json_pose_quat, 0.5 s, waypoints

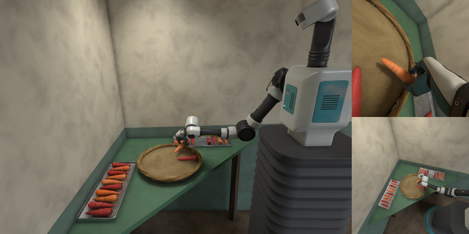R 529 -407 84, -15 -23 -96, 83 -55 0, 13, tips 14 28 124, 15 67 125, 7 45 62, -10 42 56, -22 42 51. Base. Camera 475 784 717, 7 -94 -34, -100 -6 -5
{"arm": {"position": [0.529, -0.407, 0.084], "rotation": [0.064, 0.872, 0.469, -0.122], "gripper": 0.013, "thumb": [0.014, 0.028, 0.124], "index": [0.015, 0.067, 0.125], "middle": [0.007, 0.045, 0.062], "ring": [-0.010, 0.042, 0.056], "little": [-0.022, 0.042, 0.051]}, "base": [0.000, 0.000, 0.000]}

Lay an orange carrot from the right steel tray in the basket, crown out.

{"arm": {"position": [0.529, -0.408, 0.055], "rotation": [0.065, 0.872, 0.469, -0.121], "gripper": 0.014, "thumb": [0.014, 0.026, 0.124], "index": [0.015, 0.069, 0.125], "middle": [0.007, 0.044, 0.063], "ring": [-0.010, 0.041, 0.056], "little": [-0.021, 0.042, 0.051]}}
